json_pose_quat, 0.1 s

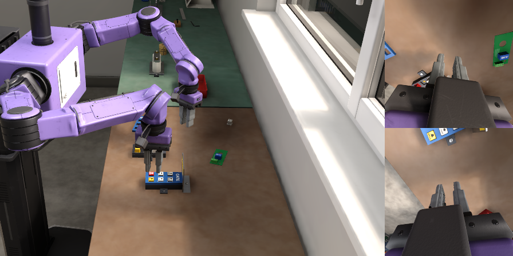R 470 -299 142, 0 0 -100, 100 0 0, 20. L 520 75 89, 0 -1 -100, 82 -57 0, 20. Base. Camera 672 -1414 931, -8 86 -50, 99 11 5
{"right": {"position": [0.470, -0.299, 0.142], "rotation": [0.001, 0.708, 0.706, 0.001], "gripper": 0.020}, "left": {"position": [0.520, 0.075, 0.089], "rotation": [0.002, 0.885, 0.465, -0.003], "gripper": 0.020}, "base": [0.000, 0.000, 0.000]}

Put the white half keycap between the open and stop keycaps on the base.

{"right": {"position": [0.470, -0.300, 0.142], "rotation": [0.000, 0.708, 0.706, 0.002]}, "left": {"position": [0.578, 0.142, 0.089], "rotation": [-0.001, 0.729, 0.685, 0.001]}}
